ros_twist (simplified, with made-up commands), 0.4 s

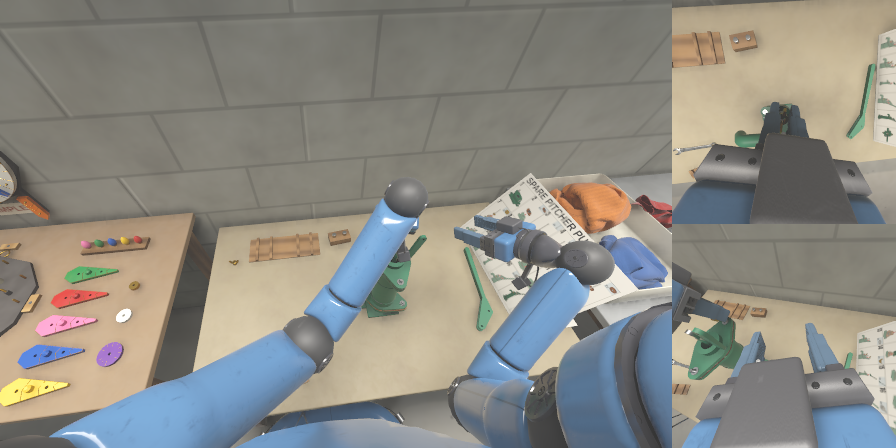R 475 -376 341, 79 36 -50, 42 -91 0, 60. L 518 -195 296, 36 -9 -93, -25 -97 0, 15. Base. Camera 106 -9 856, 63 -7 -78, -11 -99 0

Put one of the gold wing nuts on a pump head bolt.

right_twist: {linear: {x: 0.000, y: 0.000, z: 0.000}, angular: {x: 0.00, y: 0.00, z: 0.00}}
right_gripper: {position: 0.059}
left_twist: {linear: {x: 0.001, y: -0.001, z: -0.018}, angular: {x: 0.00, y: 0.00, z: 0.00}}
left_gripper: {position: 0.010}
cmd_vel: {linear: {x: 0.000, y: 0.000}, angular: {z: 0.000}}
